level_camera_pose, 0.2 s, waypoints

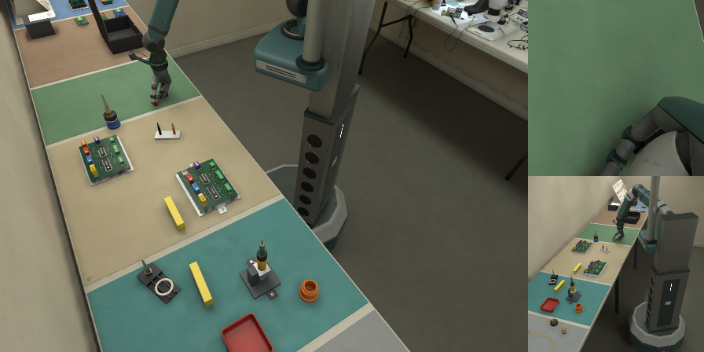R -407 842 1140, -20 80 -57, 26 60 76, 13, tips 18 10 125, 20 36 110, 6 40 64. Base. Camera 849, 1 75 66, 100 -1 0
R398711535480580443526560576013t500500500i500500500m500500500 B500500500

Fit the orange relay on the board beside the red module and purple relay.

R397711535495580440506560580000t500505500i500499500
